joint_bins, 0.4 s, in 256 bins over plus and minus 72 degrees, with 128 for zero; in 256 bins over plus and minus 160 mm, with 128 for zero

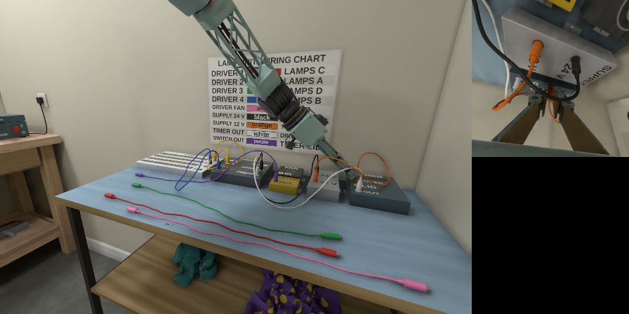R joints 30 64 68 -75 33 106, 940 -739 910, 18 -72 -67, 97 25 -1, 12. Torso joints 145. Camera 185 -648 1155, 89 36 -29, 38 -92 0

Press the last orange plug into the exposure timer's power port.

128 128 128 129 128 127 34 128
